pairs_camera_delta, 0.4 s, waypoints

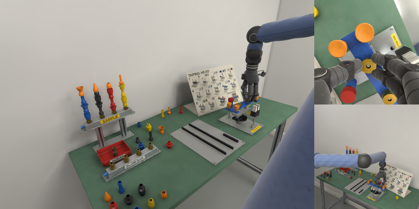R 540 -38 1097, 8 90 44, 4 43 -90, 15, tips 0 -19 176, 15 18 177, -15 19 177. Base. Camera 1495, -7 -89 -44

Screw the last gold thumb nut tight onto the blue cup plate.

position x=+0 y=-1 z=-1 rotation rx=+0.7 ry=+3.6 rz=+2.0 grip=-14 thumb thumb_x=+0 thumb_y=+7 thumb_z=-3 index index_x=+0 index_y=-6 index_z=-2 middle middle_x=+0 middle_y=-6 middle_z=-2 | base forward=+0 left=+0 turn_left=+0.0
